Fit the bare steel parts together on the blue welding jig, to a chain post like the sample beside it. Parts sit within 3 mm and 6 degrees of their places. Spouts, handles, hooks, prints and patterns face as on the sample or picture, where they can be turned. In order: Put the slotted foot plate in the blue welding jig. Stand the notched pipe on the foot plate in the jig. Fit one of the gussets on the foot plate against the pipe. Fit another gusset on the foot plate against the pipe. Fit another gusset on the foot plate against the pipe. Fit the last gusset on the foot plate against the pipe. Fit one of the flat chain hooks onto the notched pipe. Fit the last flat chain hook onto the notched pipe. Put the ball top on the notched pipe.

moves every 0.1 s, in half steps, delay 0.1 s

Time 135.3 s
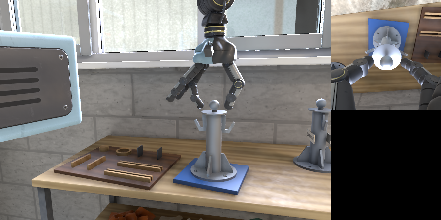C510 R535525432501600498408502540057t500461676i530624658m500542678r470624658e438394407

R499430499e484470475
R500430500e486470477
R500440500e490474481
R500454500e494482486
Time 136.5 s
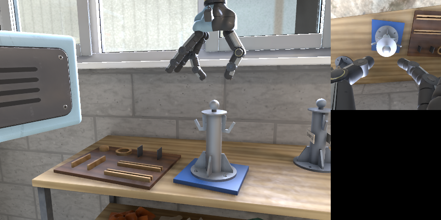C510 R534505432501600498408502540050t500462676i530624657m500536678r470625657e434385400

hold
hold
hold
hold
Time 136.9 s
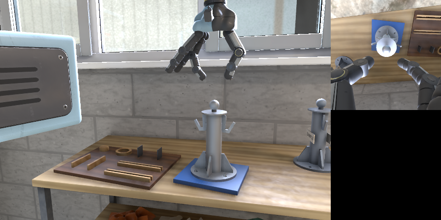C510 R534505432501600498408502540050t500462676i530624657m500536678r470625657e434385400

done
